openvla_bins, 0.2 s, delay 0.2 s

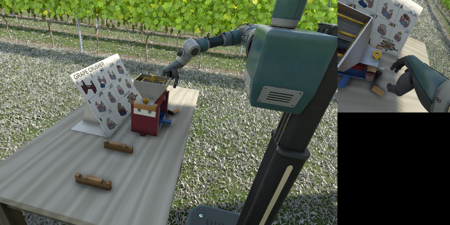R 5 -146 1081, -4 96 28, -90 -16 42, 41, tips 14 19 123, 24 75 126, 6 75 125, -10 40 66, -21 39 60. Base. Camera 1325, 8 -87 -48

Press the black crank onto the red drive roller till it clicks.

137 147 137 127 131 141 106 128 128 128 128 128 128 128 128 128 128 128 128 128 128 128 128 128 128
